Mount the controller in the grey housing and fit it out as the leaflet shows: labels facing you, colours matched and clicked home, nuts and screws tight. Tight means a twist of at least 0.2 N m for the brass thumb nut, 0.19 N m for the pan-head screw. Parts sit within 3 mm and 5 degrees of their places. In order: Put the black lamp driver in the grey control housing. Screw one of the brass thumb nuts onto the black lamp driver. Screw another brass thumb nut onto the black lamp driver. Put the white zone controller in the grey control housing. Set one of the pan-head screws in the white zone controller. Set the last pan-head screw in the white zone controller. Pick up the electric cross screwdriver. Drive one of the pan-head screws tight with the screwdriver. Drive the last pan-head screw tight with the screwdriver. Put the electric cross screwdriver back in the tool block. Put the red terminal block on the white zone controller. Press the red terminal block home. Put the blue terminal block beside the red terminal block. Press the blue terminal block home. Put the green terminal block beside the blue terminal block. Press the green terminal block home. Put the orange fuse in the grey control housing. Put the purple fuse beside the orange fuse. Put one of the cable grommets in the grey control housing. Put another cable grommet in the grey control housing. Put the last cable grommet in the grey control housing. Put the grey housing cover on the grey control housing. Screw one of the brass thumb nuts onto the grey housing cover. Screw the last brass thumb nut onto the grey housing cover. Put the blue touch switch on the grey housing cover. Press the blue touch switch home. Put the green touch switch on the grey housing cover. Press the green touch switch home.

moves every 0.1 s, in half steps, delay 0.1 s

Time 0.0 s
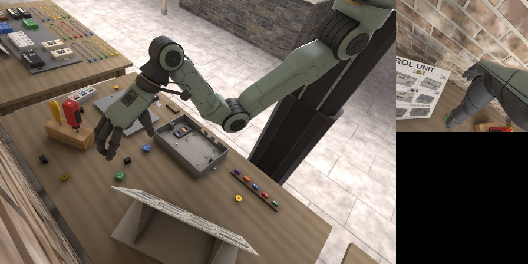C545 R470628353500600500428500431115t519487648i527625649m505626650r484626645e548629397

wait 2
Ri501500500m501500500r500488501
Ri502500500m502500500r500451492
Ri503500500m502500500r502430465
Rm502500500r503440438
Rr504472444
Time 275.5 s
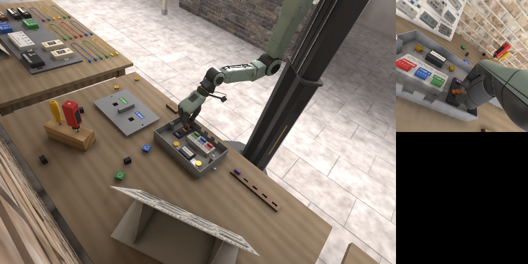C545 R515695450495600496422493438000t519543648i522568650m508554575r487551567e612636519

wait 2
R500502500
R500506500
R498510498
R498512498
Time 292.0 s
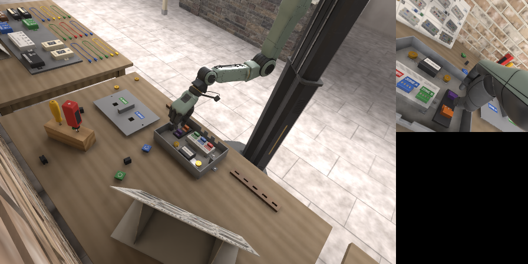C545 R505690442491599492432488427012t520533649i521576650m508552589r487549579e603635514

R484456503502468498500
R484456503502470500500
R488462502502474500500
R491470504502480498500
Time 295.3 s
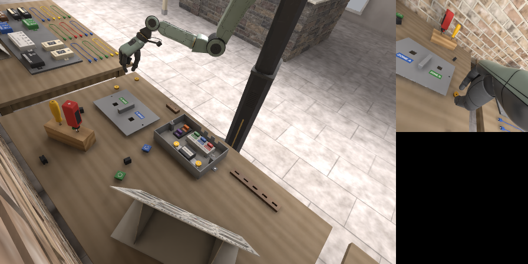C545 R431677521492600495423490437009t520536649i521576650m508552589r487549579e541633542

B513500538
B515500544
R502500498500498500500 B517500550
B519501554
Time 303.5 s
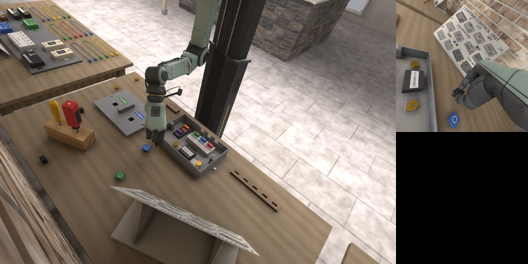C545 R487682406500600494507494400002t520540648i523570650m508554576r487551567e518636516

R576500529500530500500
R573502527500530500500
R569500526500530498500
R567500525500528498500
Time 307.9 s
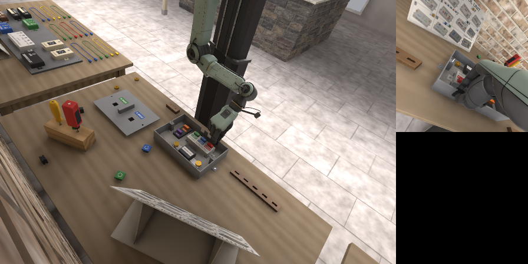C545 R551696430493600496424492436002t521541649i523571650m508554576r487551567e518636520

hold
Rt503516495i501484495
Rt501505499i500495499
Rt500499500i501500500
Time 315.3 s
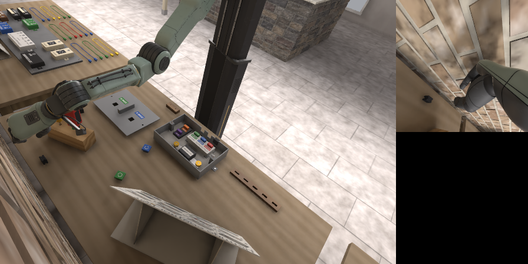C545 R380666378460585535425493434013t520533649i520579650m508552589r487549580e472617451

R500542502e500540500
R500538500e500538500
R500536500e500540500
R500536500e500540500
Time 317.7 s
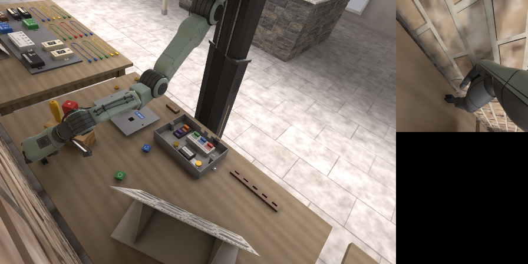C545 R380693378460585535425493434015t520532649i520580650m508552590r487549580e472645452

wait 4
R492520510500502502500
R484540520500504502500
R482544522
R485536517
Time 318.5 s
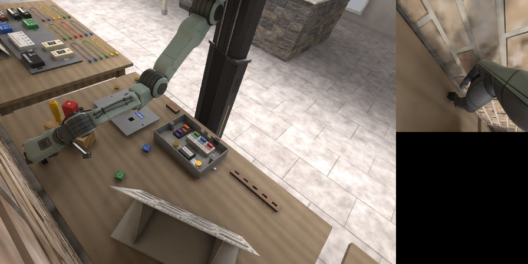C545 R378698381460584536424492435015t520532649i520580650m508552590r487549580e472646452

R489528515
R492520510
hold
hold
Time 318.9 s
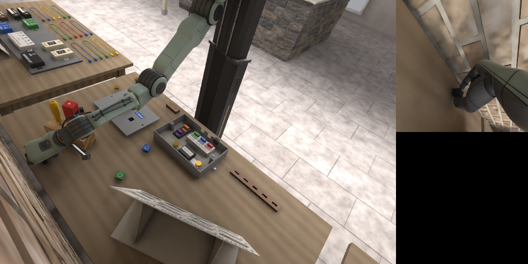C545 R376704384460584536424492435015t520532649i520580650m508552590r487549580e471646454

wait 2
Rt500504500i500498500
Rt500506500i500496500
hold
Rt499505500i500496500
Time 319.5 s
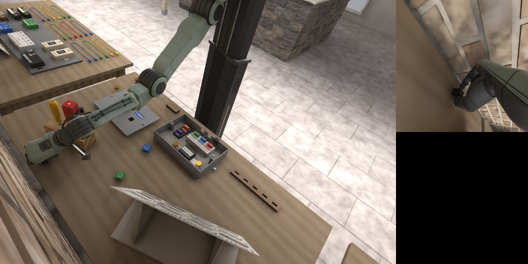C545 R376704384460584536424492435011t520535649i521579650m508552590r487549580e471646454

Rt499504500i500496500
Rt500504500i501496500
Rt500505500i500496500
Rt500504499i500497499
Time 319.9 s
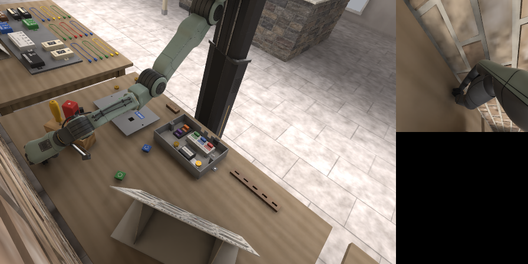C545 R376704384460584536424492435004t519540649i521574650m508552590r487549580e471646454

Rt501512496i501489496m500500497r500500497
Rt502520493i503481493m500500496r500500496
Rt503522492i504479492
Rt502522492i504479492m500500496r500500497
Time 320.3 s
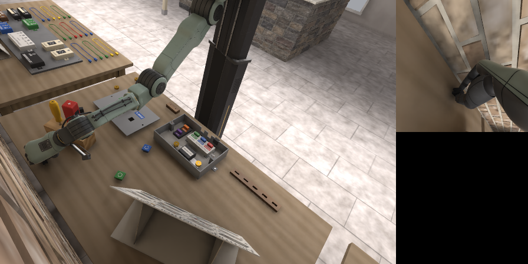C545 R376704384460584536424492435001t519542649i521573650m508552587r487549577e471646454

Rm500500496r500500497
Rt502521492m500500496r500500497
Rm500500496r500500497
R500498500m500500496r500501497
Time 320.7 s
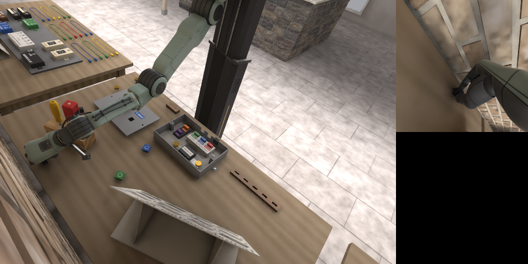C545 R376704384460584536424492435001t519543648i522573650m508552582r487549574e471646454

R500488500e500488500
R500474500i503478492m500500497r500501497e500472500
R500462500e500462500
R500454502m500501498r500501497e500462502
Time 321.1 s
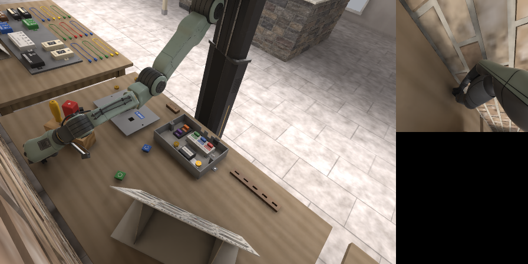C545 R376701384460584536424492435001t519543648i522573650m508553578r487550570e471644454

R500450502e500462502
R500454500e500460500
R500462500e500460500
R500462500e500460500
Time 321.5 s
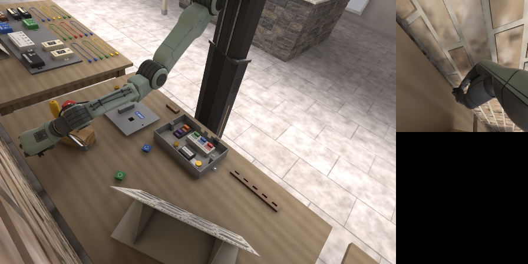C545 R376690384460584536424492435001t519543648i522573650m508554576r487551568e471635454

R500460500e500460500
R500460500e500460500
R500460500e500460500
R500462500e500460500
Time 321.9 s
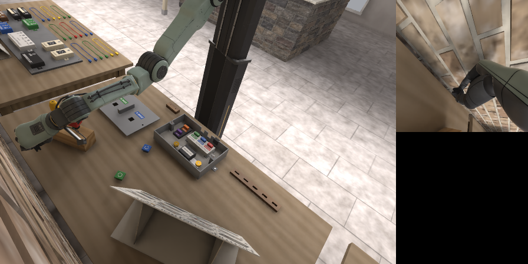C545 R376681384460584536424492435001t519543648i522573650m508554576r487551567e471626454

R500460500t503521492m500501499r499501500e500460500
R500462500e500460500
R500462500e500460500
R500462500e500460500
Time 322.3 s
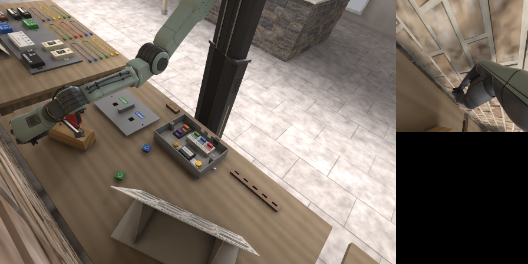C545 R376673384460584536424492435002t520543648i522573650m508554576r486552567e471617454

R500468500e500460500
R500482500e500468500
hold
hold
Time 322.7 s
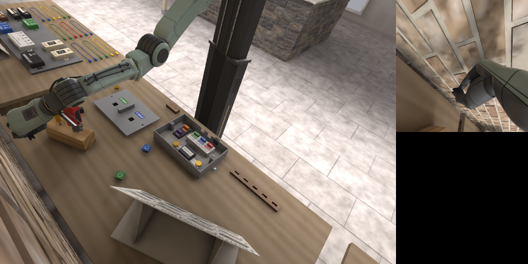C545 R376666384460584536424492435002t520543648i522573650m508555576r486552567e471609454

hold
hold
Rt504521493
R513504503
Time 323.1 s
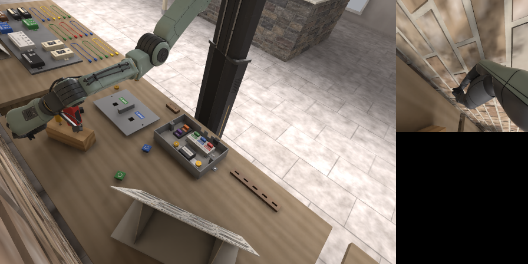C545 R376666384460584536424492435002t520543648i522573650m508555576r486552567e471609454

R541518512
R569532518
R587540523500500500500
R595542523
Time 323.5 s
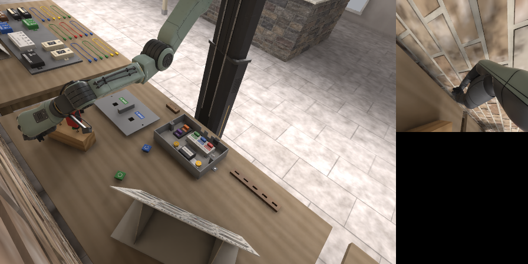C545 R384670386460584536424492435002t520543648i522573650m508555575r486552567e477617458

R595544525
R595546525
R595546525
R595544523
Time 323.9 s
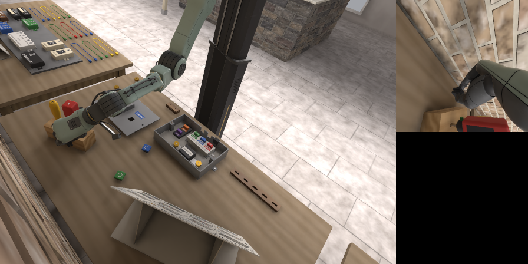C545 R405680391460585535425491435002t521543648i522573650m508555575r486552567e491631468

R595544523
R595546525502498500500
R595546525
R595544525
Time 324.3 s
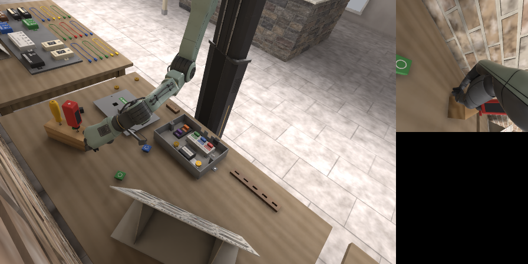C545 R426690396460584535425492434002t521543648i522573650m508555575r486552567e503639478

R593542523
R584540521
R566532515
R545522511500500498500
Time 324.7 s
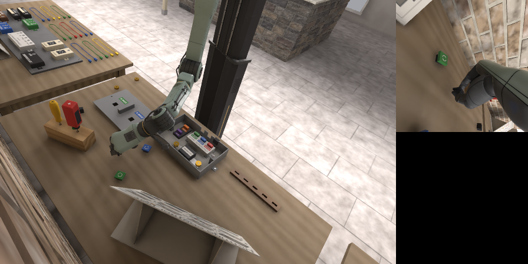C545 R447699401459584535425491434002t521543648i522573650m508555575r486552567e511643487

R522510506
hold
hold
hold
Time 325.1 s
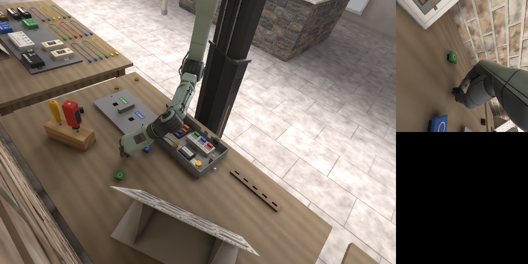C545 R453702402460585535425492434002t521543648i522573650m508555575r486552567e513644489

R500504500
R500510500
R500512498
R500510498
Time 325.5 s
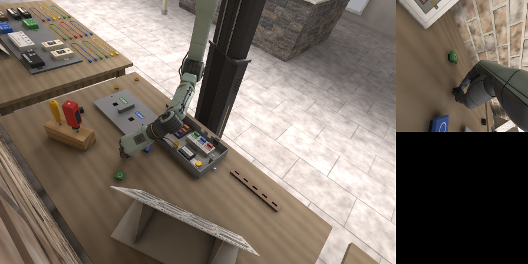C545 R453703402460585535425492434002t521543648i522573650m508555575r486552567e513644489

R500508500
R500500500
hold
hold
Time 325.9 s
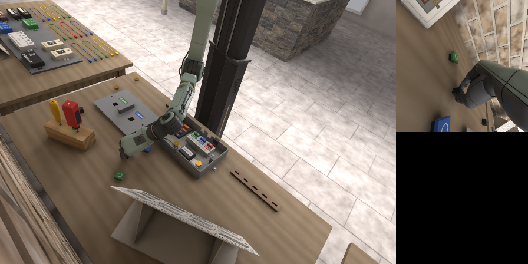C545 R453704402460585535425492434002t520542648i522573650m508555575r486552567e513644488

hold
hold
hold
Rt503516495i502484495
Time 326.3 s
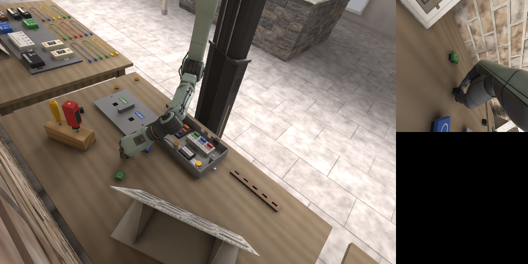C545 R453704402460585535425492434002t521542648i522573650m508555575r486552567e513644488

R498500502t501506498i500494498
Rt500499500i500501500
hold
R500500500t500499500
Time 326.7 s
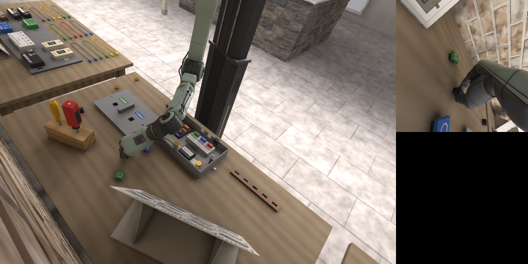C545 R453704402460585535425492434004t521541649i522574650m508555575r486552567e513644489

Ri500501500
Rt500497500i500503500
Rt500491500i499507500m500499504r500499503
Rt499491500i498507500m500498508r500499506
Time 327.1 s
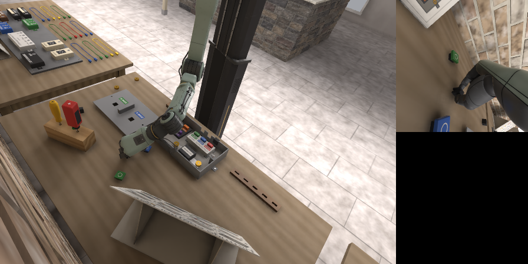C545 R453704402460585535425492434007t520539649i522576650m508554576r486552568e513644489

Rt499494500i498504500m500498509r501499506
Ri499500500m500499509r501499507
Rm500499504r500499506
Rm500500503r500498505
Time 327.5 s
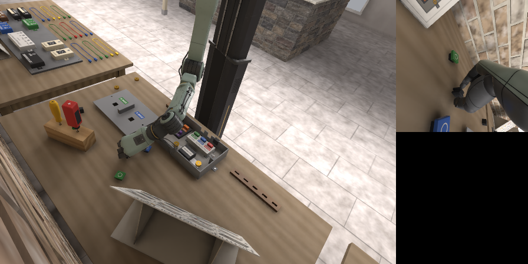C545 R453704402460585535425492434016t520531649i520582650m508552586r487550576e513644489

Rm500501502
Rm500501502
Rm500501502
R500496500
R500478500500500498500
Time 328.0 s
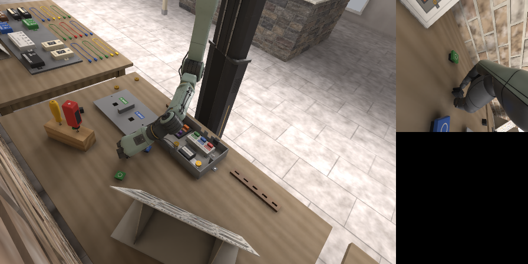C545 R453704402460585535425492434017t520531649i520581650m508553589r487548579e513644489

R498460502495500497500
R496464503487500488500
R497480505480498482500
R495486505477498480500
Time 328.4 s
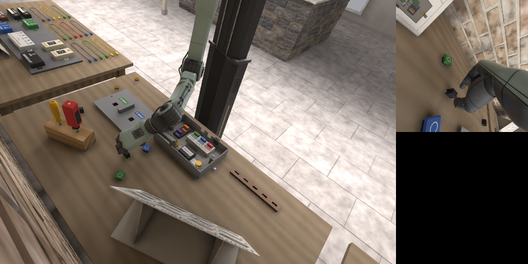C545 R453697402465589529425492434017t520531649i520581650m508553590r487548579e513645491

R493486504477498478500
R493488504477498478500
R495488505475500479500
R495488505477500480500
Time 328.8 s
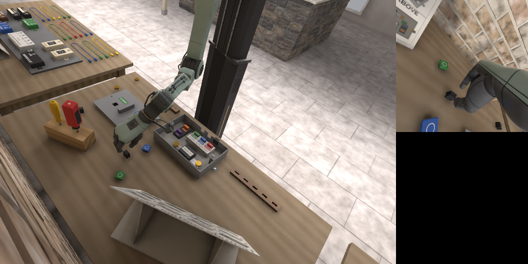C545 R452695402480597512425492434017t520531649i520581650m508553590r487548579e512646499

R495490505480498482500
R496494503483498485500
R496494501487500488500
R498496502492500493500
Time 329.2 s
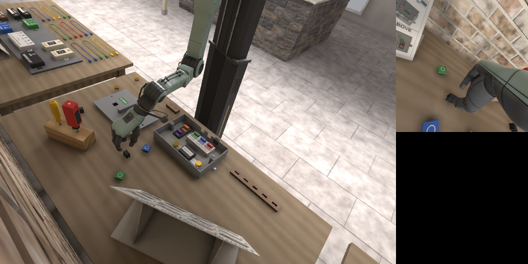C545 R452693402493600497424492435017t520531649i520581650m508553590r487548579e513647504

hold
hold
hold
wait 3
R500520500500502500500
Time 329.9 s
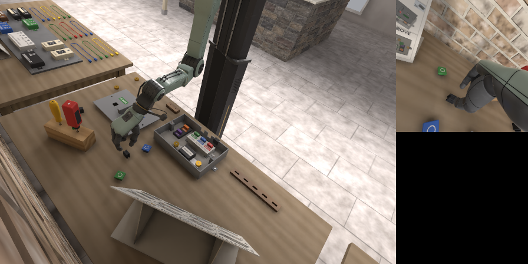C545 R452692402495600494424492435017t520531649i520581650m508553590r487548579e513647505

R502540500500504500500
R502542500500504502500
R500536500
R500528500500500500500
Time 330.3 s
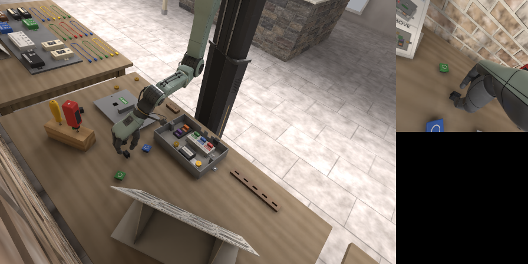C545 R452699402494600495423492437017t520531649i520581650m508553590r487548579e513647506

R500520500
R498510500
hold
hold
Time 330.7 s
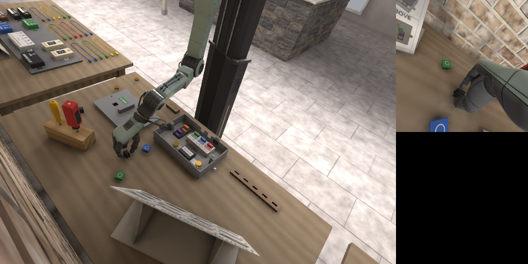C545 R452704402494600495423492437017t520531649i520581650m508553590r487548579e513647505

hold
Rt500504500i500497500
Rt500505500i500495500
Rt500505500i500495500
Rt500505500i501495500
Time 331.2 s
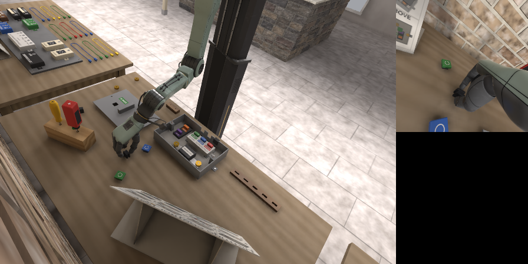C545 R452704402494600495423492437011t520535649i521578650m508553590r487548579e513647506

Rt500504500i501495500
Rt500504500i501495500
Rt499504500i500495500
Rt500504499i500496499
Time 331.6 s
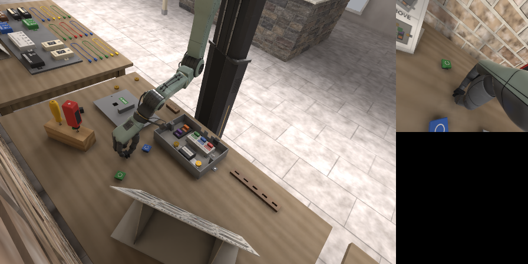C545 R452704402494600495423492437005t520539649i521573651m508553590r487548579e513647506

Rt501512496i502488496m500500497r500500498
Rt502520492i503481492m500499496r500500496
Rt503522492i504479492
Rt503523492i504479492m500500496r500500496
Rm500500496r500500497
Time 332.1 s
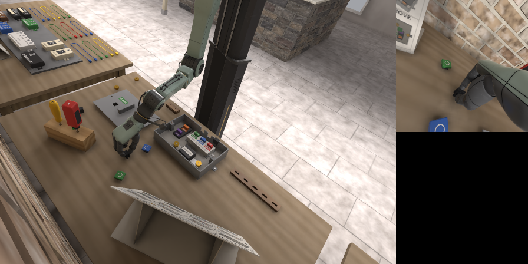C545 R452704402494600495423492437002t520541648i522571650m508552586r487548576e513647506

Rm500500496r500500497
Rm500500496r500501497
R500482500
R500450500m500500496r500501497
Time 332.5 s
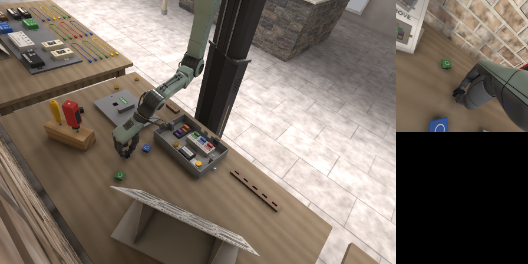C545 R452703402494600495423492437002t520541648i523571650m508552581r487549572e513647506

R511428504
R531420512m500501497r500501497
R554432521
R576454531
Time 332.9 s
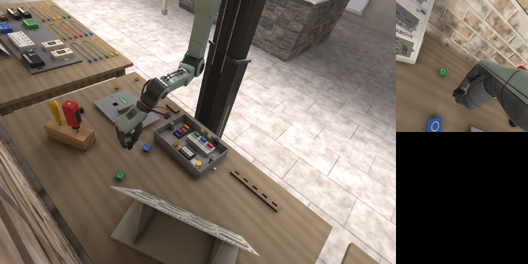C545 R456688404494600494423491437002t520541648i523571650m508553577r486550568e514648507

R587476537m500501499r500502499
R592490538
R594496537
R596500537502498498500
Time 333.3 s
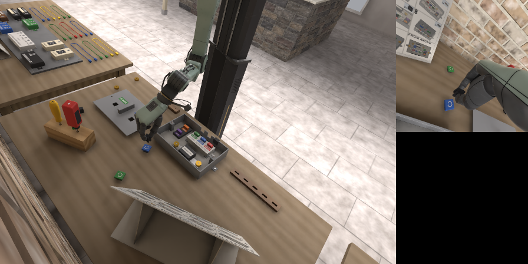C545 R475683412493600494423491437002t520541648i523571650m508554576r486552567e519649517

R596502537
R596502539
R594502539
R594502539
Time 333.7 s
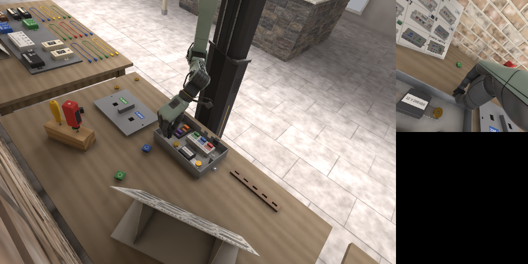C545 R497682420493600494423491436002t520541648i523571650m508554576r486552567e519648528

R596504537502498498500
R596504537
R594502537t504522493
R594504537
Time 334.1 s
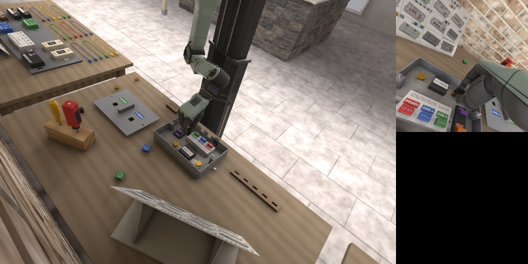C545 R517682428493600494424491436002t520541648i523571650m508554576r486552567e515647533

R594508537
R589512536502498498500
R576518529
R554526521
